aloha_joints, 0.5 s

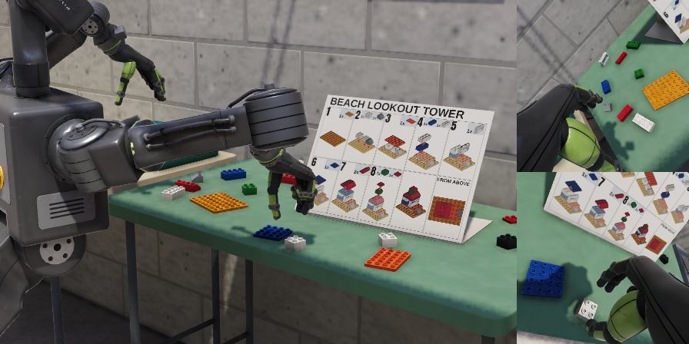R joints 113 51 -116 122 61 -65 79, 478 -184 82, 1 0 -100, 100 0 1, 49, tips 15 15 124, 23 79 125, 6 79 125, -10 40 66, -21 39 59. L joints 102 73 -61 123 87 -98 47, 393 303 262, 0 0 -100, -100 0 0, 96, tips 15 12 123, 21 -106 124, 4 -106 125, -13 -107 122, -28 -104 102. Torso joints 288. Base. Camera -465 -1394 564, 56 79 -25, 81 -58 -1
[1.780, 1.278, -1.058, 2.139, 1.519, -1.714, 0.827, 1.00, 0.015, 0.012, 0.123, 0.021, -0.106, 0.124, 0.004, -0.106, 0.125, -0.013, -0.107, 0.122, -0.028, -0.104, 0.102, 1.977, 0.891, -2.018, 2.125, 1.064, -1.132, 1.385, 0.51, 0.015, 0.015, 0.124, 0.023, 0.079, 0.125, 0.006, 0.079, 0.125, -0.010, 0.040, 0.066, -0.021, 0.039, 0.059, 0.288, 0.000, 0.000, 0.000]

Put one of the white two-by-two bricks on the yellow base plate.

[1.783, 1.277, -1.057, 2.138, 1.520, -1.717, 0.827, 1.00, 0.015, 0.012, 0.123, 0.021, -0.106, 0.124, 0.004, -0.106, 0.125, -0.013, -0.107, 0.122, -0.028, -0.104, 0.102, 1.915, 0.912, -2.062, 2.103, 0.971, -1.072, 1.398, 0.51, 0.015, 0.015, 0.124, 0.023, 0.079, 0.125, 0.006, 0.079, 0.125, -0.010, 0.040, 0.067, -0.021, 0.039, 0.059, 0.287, 0.000, 0.000, 0.000]
